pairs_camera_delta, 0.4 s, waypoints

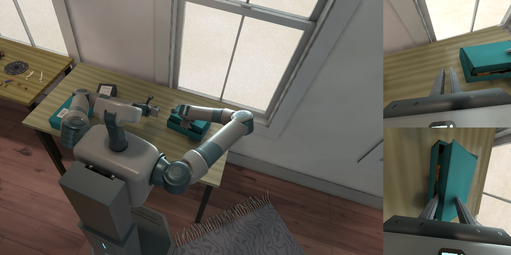R -1 -29 1684, 12 22 97, 43 -89 15, 52. L -222 -122 1692, 26 -9 96, 89 41 -20, 15. Base. Camera 2178, 11 -62 -77

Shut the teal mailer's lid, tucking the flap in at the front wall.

R: position x=-4 y=+11 z=+4 rotation rx=-13.7 ry=-6.2 rz=+3.1 grip=+4 | L: position x=+0 y=+0 z=+0 rotation rx=+0.1 ry=-0.1 rz=+0.0 | base forward=+0 left=+0 turn_left=+0.0
